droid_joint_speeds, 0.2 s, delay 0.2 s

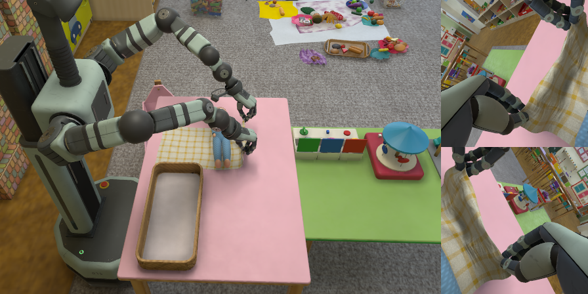R joints 121 13 51 81 38 -5 -37, 625 -49 81, 2 0 -100, 93 36 2, 0, tips 13 33 103, 18 42 105, 4 41 105, -10 39 103. L joints 120 23 56 84 43 -2 -42, 625 107 83, 2 0 -100, -95 31 -1, 0, tips 13 -32 104, 17 -43 105, 4 -43 105, -11 -39 103. Torso joints 544. Base. Camera 606 -957 1057, -5 68 -73, 100 6 -1

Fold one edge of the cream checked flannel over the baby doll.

[0.28, 0.26, 0.09, 0.97, 0.17, 0.38, 0.47, 1.00, 0.000, 0.000, 0.000, 0.000, 0.000, 0.000, 0.000, 0.000, 0.000, 0.000, 0.000, 0.000, 0.24, 0.31, 0.07, 0.98, 0.21, 0.35, 0.50, 1.00, 0.000, 0.000, 0.000, 0.000, 0.000, 0.000, 0.000, 0.000, 0.000, 0.000, 0.000, 0.000, 0.002, 0.000, 0.000, 0.00]
